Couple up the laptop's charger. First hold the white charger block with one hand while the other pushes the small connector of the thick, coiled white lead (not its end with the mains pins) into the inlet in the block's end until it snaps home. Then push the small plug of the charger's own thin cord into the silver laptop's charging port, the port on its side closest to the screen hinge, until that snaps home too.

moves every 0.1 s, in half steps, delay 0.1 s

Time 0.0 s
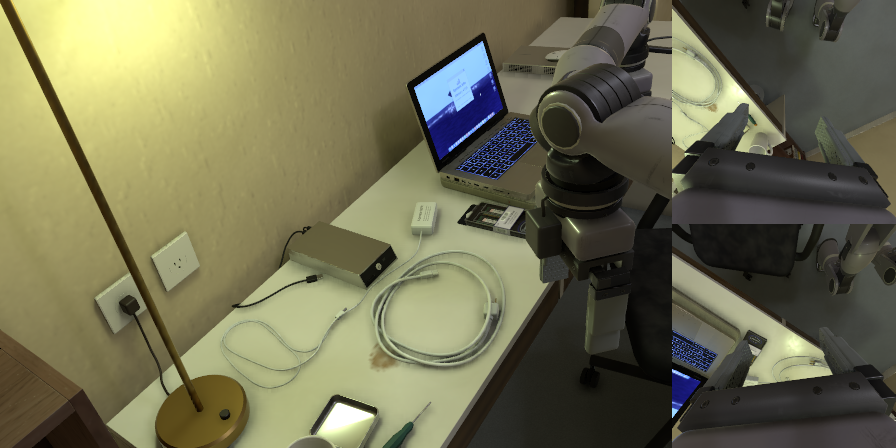C534 R596637475500600500512499401094e558588414 L542614362500600500512500401094e584574306

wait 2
R503500500500500497500
R506500500500500494500
R509502502498500493500
R513502504498500490500
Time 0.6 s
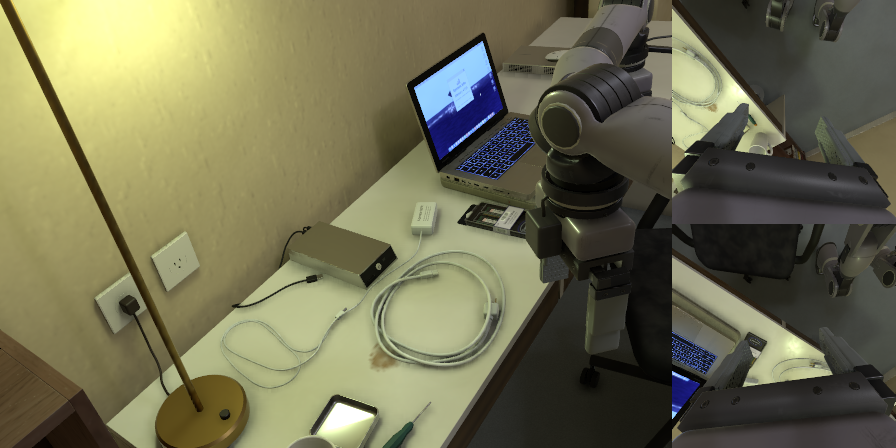C534 R596637475503600499512499401094e557589414 L542614362500600500512500401094e584574306

R517502505498500485500e488522510
R521500503498500482500e485528511
R524500503498500479500e486530512
R528498505498500476500e485534513
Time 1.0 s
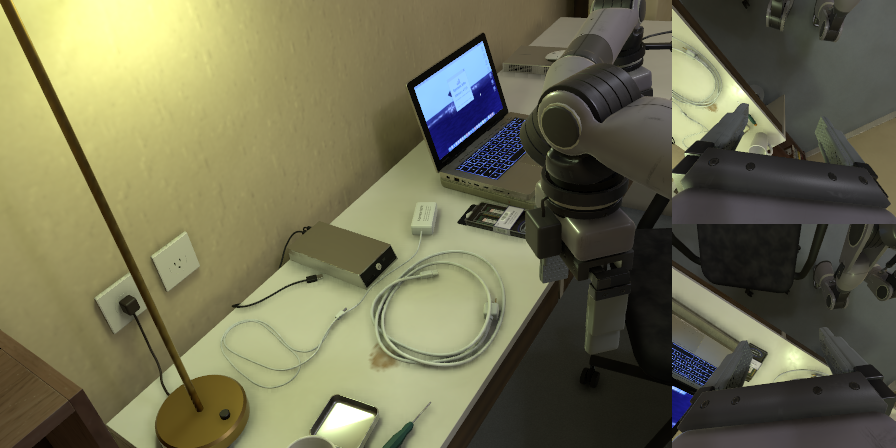C534 R600637476514599498512496401094e555592417 L542614362500600501512500401094e584574306

R531496507496502472500e484538518
R534494507496502469500e485542519
R536490506496502466500e485546519
R538484506494502462500e485552522
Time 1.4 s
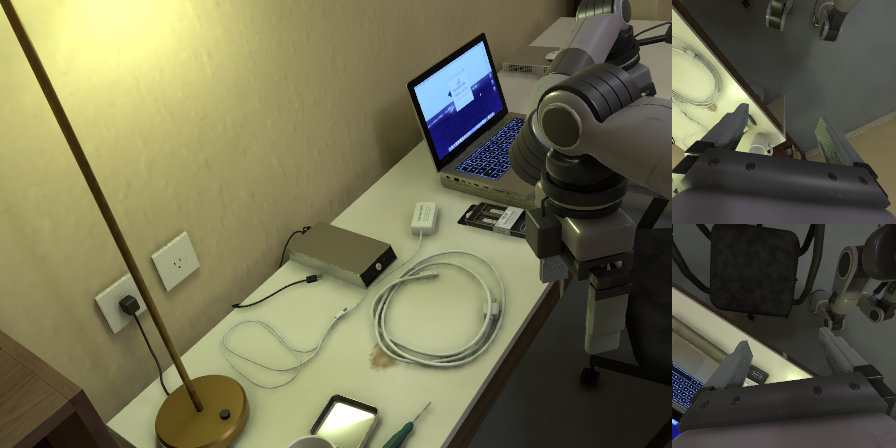C534 R607636478535594495509491401094e552600420 L542614362500600501512500401094e584574306

R540480507494502459500e488554525
R540474507493504458500e490560529
R540466504493504455500e493562529
R537460504492506452500e495566528
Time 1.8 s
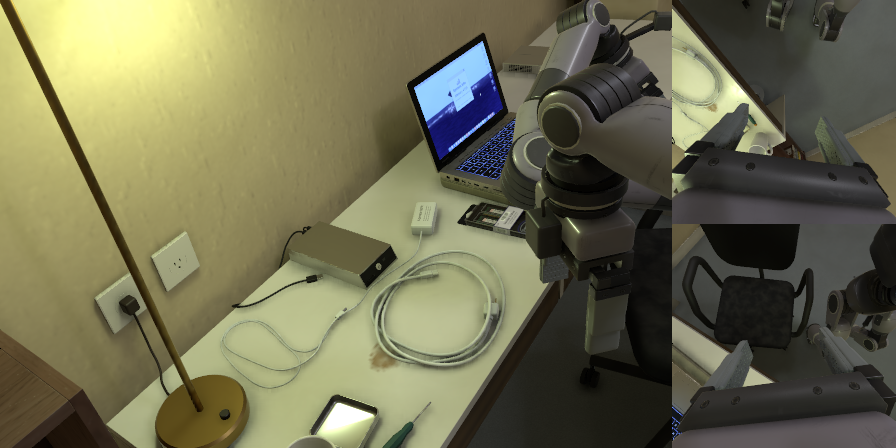C534 R616631479561578489503484401094e549612425 L542614362500600501512501401094e584574306

R533454503494508451500e500572533
R527448503494508448500e506574535
R521440503492510444500e510578536
R513434501492512441500e517578540
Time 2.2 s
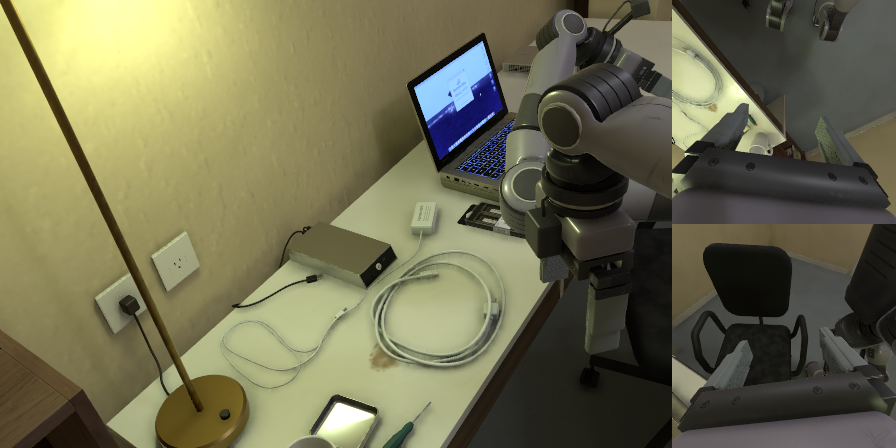C534 R622620480585550482491480402094e549627432 L542614362500600501512501401094e584574306

R503428497492514441500e523578540
R491422498493516439500e530574544
R479424497493520437500e536574544
R463424496493522437500e543574545
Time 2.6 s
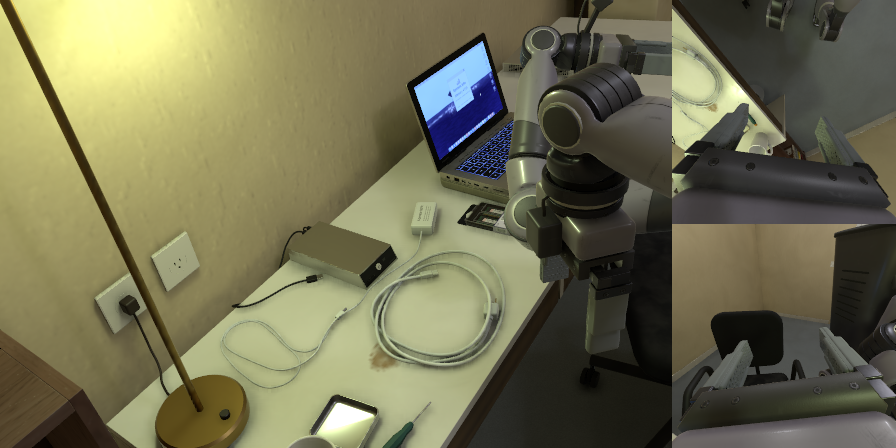C534 R622604480595508470472483406094e554643441 L542614362500600501512501401094e584574306

R449426494495524435500e550570546
R435430491497524435500e556566546
R418438492500526432500e563560547
R403448492502530431500e567554548
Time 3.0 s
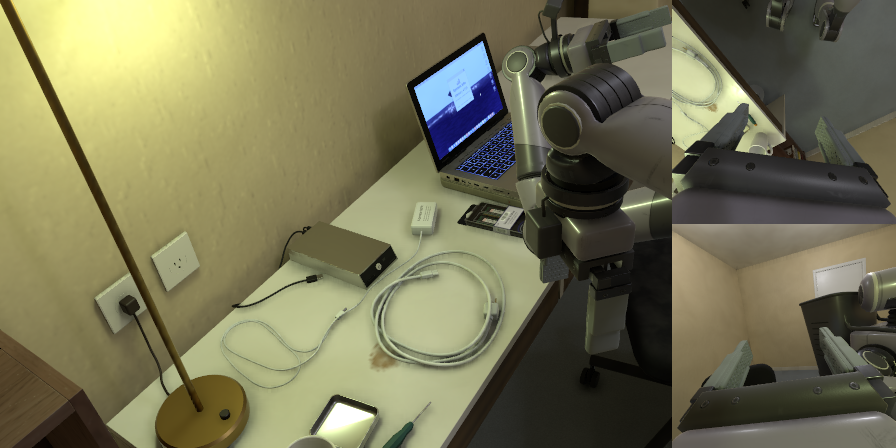C534 R610588478581463455451498413094e564658450 L542614362500600501512501401094e584574306

R392464493503532432500e573546548
R381480493506532432500e575538548
R374498495510534430500e578528548
R364518497514536429500e581520551
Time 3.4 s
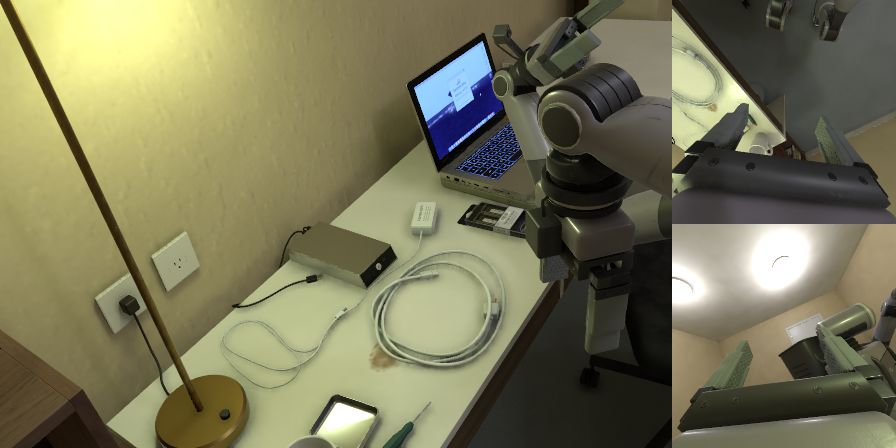C534 R585581477541433438439530427094e579668461 L542614362500600501512501401094e584574306

R351542499520538428500e581508551
R324574496528548425500e577492552
R307606488544556432500
R312624479557554450500
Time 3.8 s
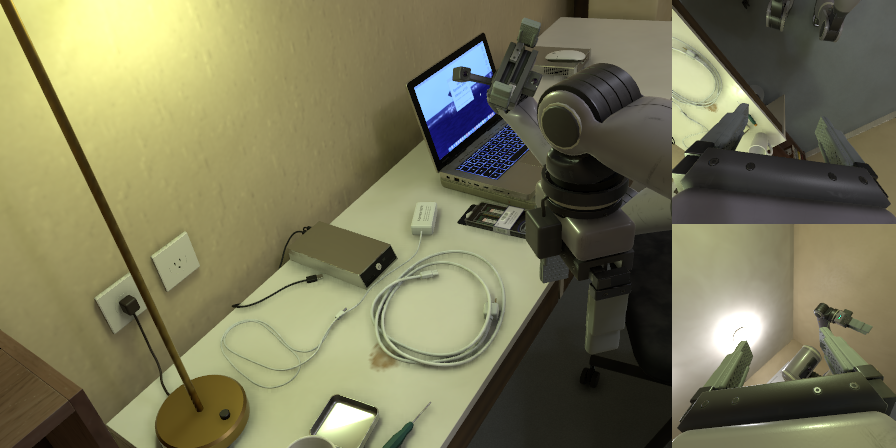C534 R551593476482439423447572455094e596669471 L542614362500600501512501401094e584574306

R332624475570548472500e491458527
R356616476579538488500e469456515
R376608484586530498500e462452511
R398602498591522502500e464450510
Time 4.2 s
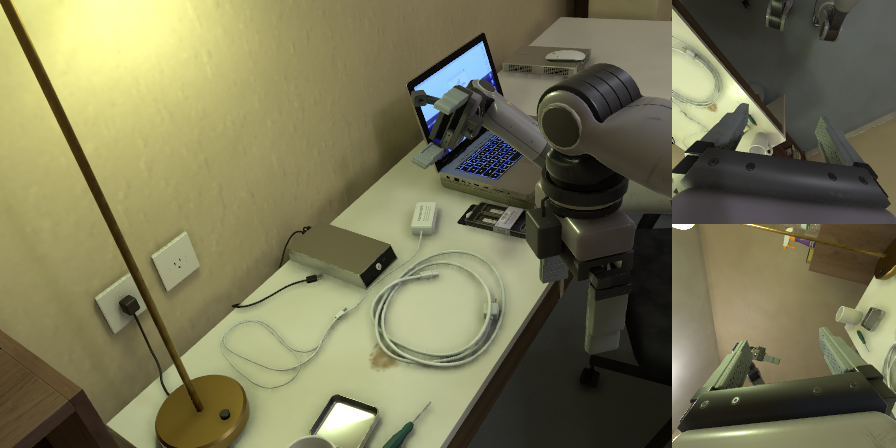C534 R516618471447489416457589516094e596661478 L542614362500600500512500401094e584574306

R417596519594516505500e466450510
R437590542595508503500e473448508
R457584561593502499500e476448508
R475574572589496495500e483452506
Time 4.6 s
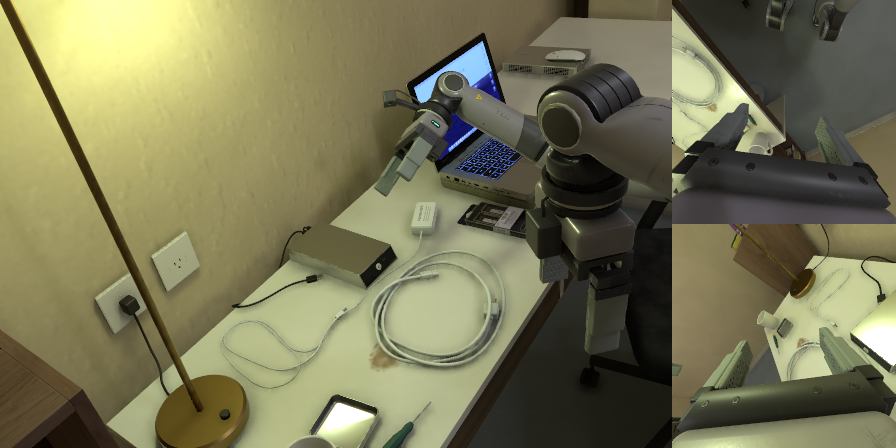C534 R499639477438541433460556572094e589650480 L542614362500600500512500401094e584574306

R489564571580490493500
R500554568570484492500
R506548555559478489500e490466502
R509544541548476487500e492470500
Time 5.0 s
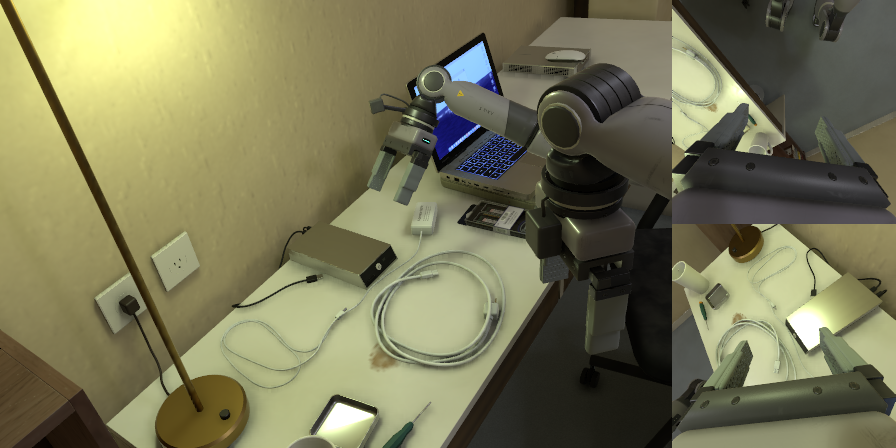C534 R497653492446575462454512588094e585641481 L542614362500600500512500401094e584575306

R508540527538474489500e492476500
R511538515529472489500e492480500
R510534510524472489500e491484498
R510532504521472489500e489484498
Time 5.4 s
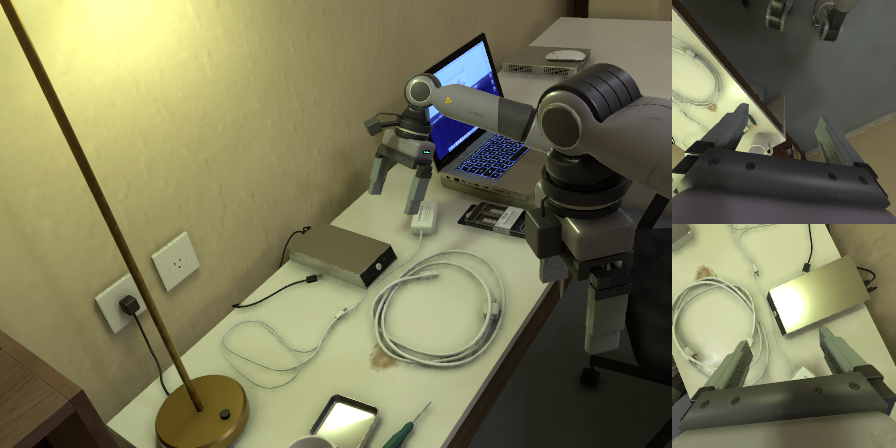C534 R499662497460588475438494578094e584636481 L542614362500600500512500401094e584574306

R510532504518474489500e489486498
R512530508515476489500e491484498
R516526512515476489500e496486499
R516522515514478491500e493488499
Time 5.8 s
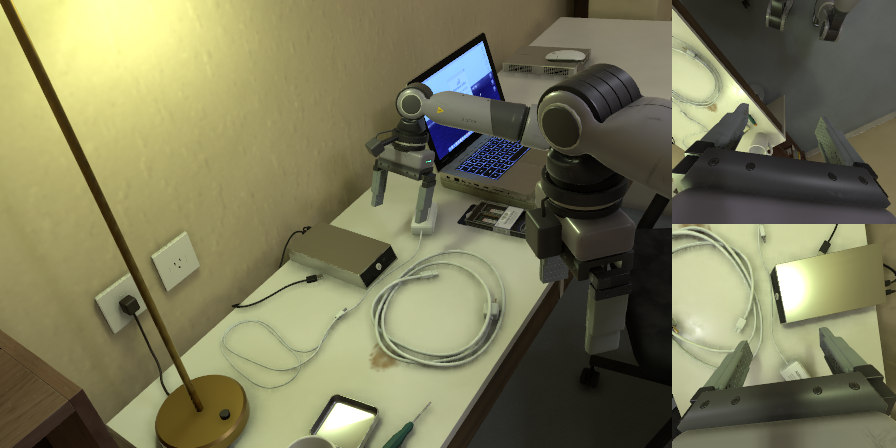C534 R501669498472594481423490563094e582632480 L542614362500600501512500401094e584574306

R518520516512478490500e493488496
R518518516512480490500e496484499
R519516520511482491500e497486500
R519514523510484493500e500488500
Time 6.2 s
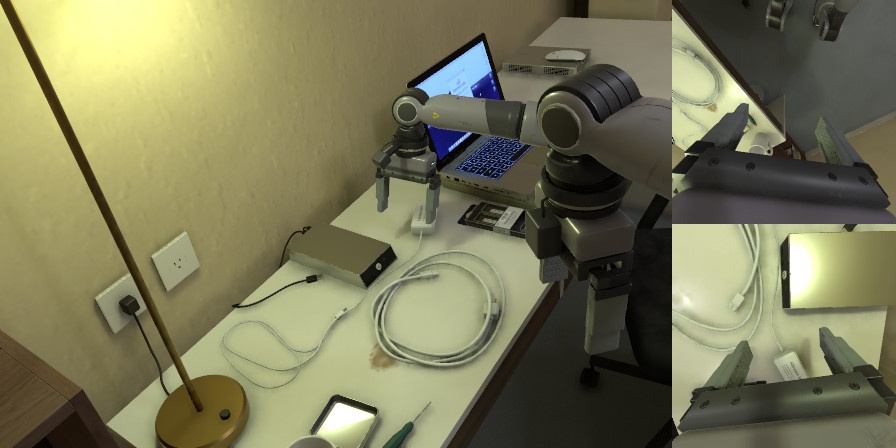C534 R505673502481597487414490550094e581630480 L542614362500600501512500401094e584574306

R519512520510484493500e497490500
R519510520510486490500e497490497 Le500500500
R519508520508486491500e496490499
R518506522507488493500e499494499
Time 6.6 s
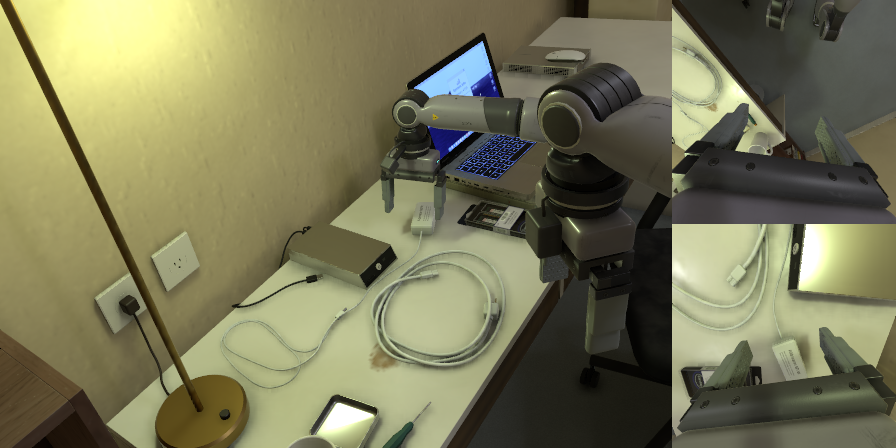C534 R509676506489599492408493539094e580627479 L542614362500600501512500401094e584574306

R518502522508490494500e500492503
R515504519508490494500e499494501
R513502518505490494500e500492500
R513502515504492496500
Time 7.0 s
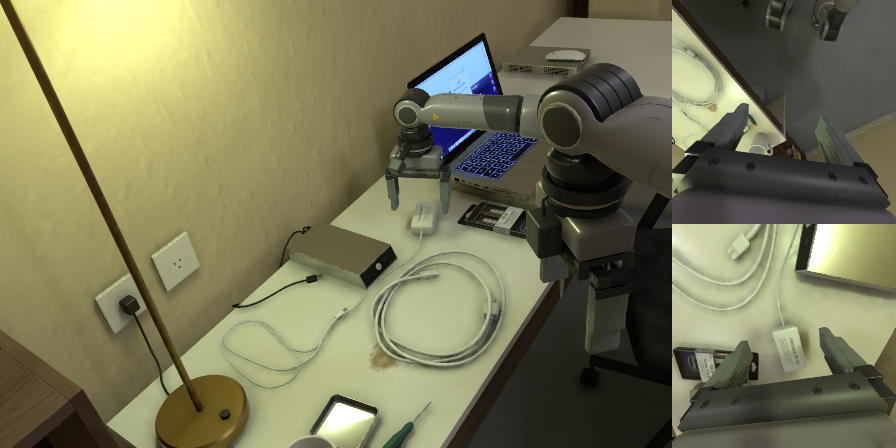C534 R513677511494600497405495531094e580626479 L542614362500600501512500401094e584574306

R512500514504494496500
R510502512504496496500
R507502510503496497500
R507500507501496499500
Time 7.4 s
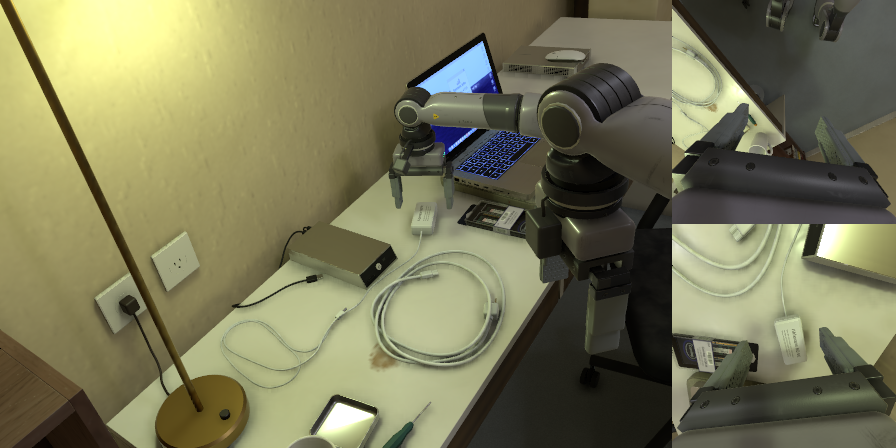C534 R515677514497600500404497527094e580625479 L542614362500600501512500401094e584574306

R506500505501498499500
R503500503
hold
hold
R490522499500498503470
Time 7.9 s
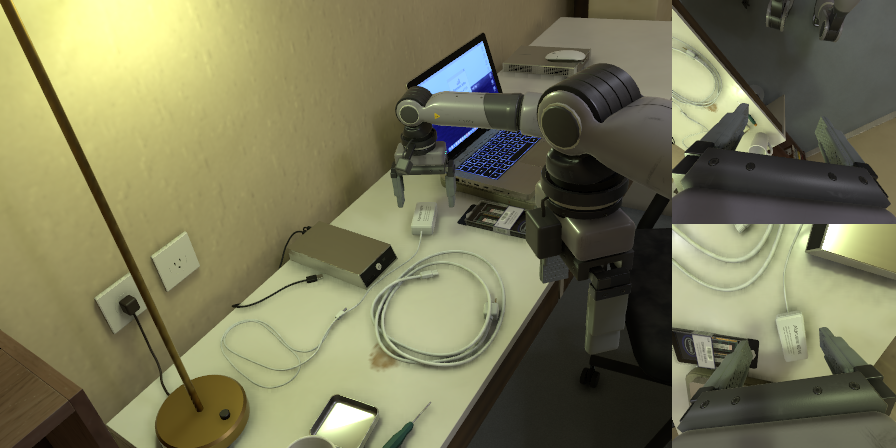C534 R516677515498600500403498525094e580625480 L542614362500600500512500401094e584574306

R483542498502498504500
R483550498502498504500
R489544498502500504500
R494540500
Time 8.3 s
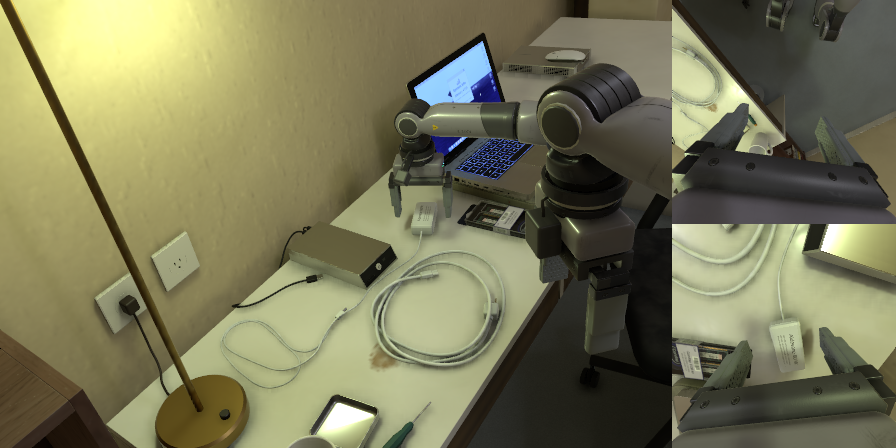C534 R513684514496600501403496524092e579628478 L542614362500600500512500401094e584574306

R496536502
R499522501
R500508500
hold
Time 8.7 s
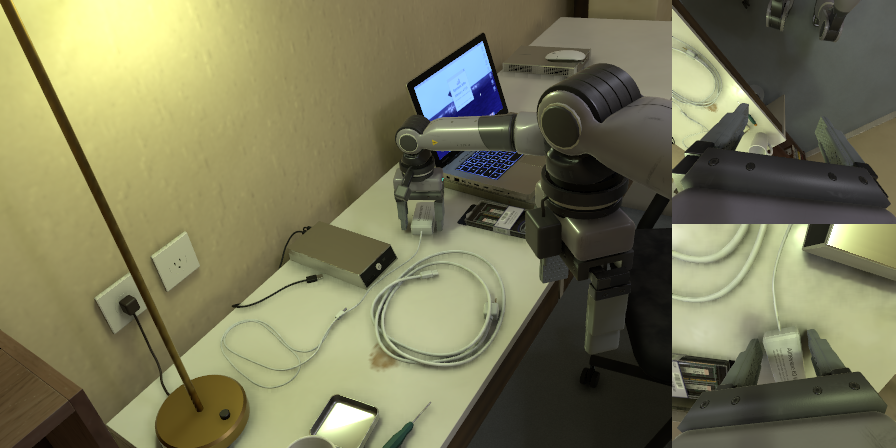C534 R512692514495600501403495524064e577631477 L542614362500600501512500401094e584574306

hold
R500500500500500500460
R500500500500500500460
R500500500500500500460
hold
